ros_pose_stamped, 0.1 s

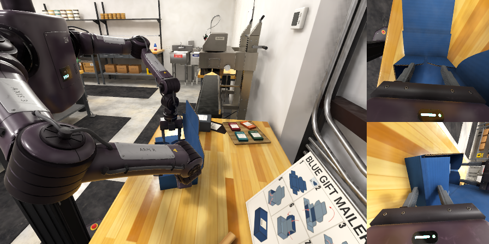R 484 -118 82, -3 71 -70, -4 70 71, 50. L 479 119 90, 0 0 -100, 100 1 0, 69. Base. Camera 414 -659 596, 14 88 -46, 99 -16 0
right_pose: {position: {x: 0.4839, y: -0.1177, z: 0.0818}, orientation: {x: 0.021, y: -0.923, z: -0.385, w: 0.005}}
right_gripper: {position: 0.0503}
left_pose: {position: {x: 0.4785, y: 0.1195, z: 0.0902}, orientation: {x: 0.703, y: 0.711, z: 0.001, w: 0.001}}
left_gripper: {position: 0.0688}
base: {forward: 0.0000, left: 0.0000, turn_left: 0.000}

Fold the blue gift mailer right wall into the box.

right_pose: {position: {x: 0.4838, y: -0.1122, z: 0.0814}, orientation: {x: 0.021, y: -0.947, z: -0.320, w: 0.007}}
right_gripper: {position: 0.0502}
left_pose: {position: {x: 0.4773, y: 0.1207, z: 0.0852}, orientation: {x: 0.703, y: 0.712, z: -0.002, w: -0.002}}
left_gripper: {position: 0.0689}
base: {forward: 0.0001, left: 0.0001, turn_left: 0.000}
